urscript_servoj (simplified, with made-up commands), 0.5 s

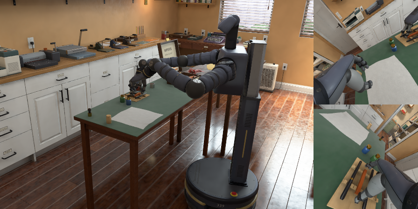R joints 74 20 -72 48 99 -64 -52, 683 -99 820, 0 0 -100, 33 94 0, 96, tips 15 -10 124, 24 102 125, 7 104 126, -10 40 66, -21 39 59. L joints 77 67 -68 110 69 -63 37, 569 280 963, 7 -10 -99, -98 17 -9, 39, tips 14 -20 124, 24 -74 125, 6 -74 125, -10 -40 66, -21 -39 60. Torso joints 613. Base. Camera 140 1823 1510, 18 -91 -37, -98 -21 3
right: servoj([1.2839, 0.3495, -1.2571, 0.8355, 1.7286, -1.1083, -0.9127])
right: rq_move(0)
right: set_thumb([0.015, -0.010, 0.124])
right: set_index([0.024, 0.102, 0.125])
right: set_middle([0.007, 0.104, 0.126])
right: set_ring([-0.010, 0.040, 0.066])
right: set_little([-0.021, 0.039, 0.059])
left: servoj([1.3436, 1.1637, -1.1881, 1.9169, 1.2056, -1.1028, 0.6380])
left: rq_move(151)
left: set_thumb([0.014, -0.020, 0.124])
left: set_index([0.024, -0.074, 0.125])
left: set_middle([0.006, -0.074, 0.125])
left: set_ring([-0.010, -0.040, 0.066])
left: set_little([-0.021, -0.039, 0.060])
set_torso([0.613])
set_base([0.000, 0.000, 0.0000])

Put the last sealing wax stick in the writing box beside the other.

right: servoj([1.2683, 0.3474, -1.2586, 0.8355, 1.7168, -1.0896, -0.9135])
right: set_index([0.024, 0.104, 0.125])
right: set_little([-0.021, 0.040, 0.059])
left: set_thumb([0.015, -0.021, 0.124])
set_base([0.000, 0.000, -0.0001])
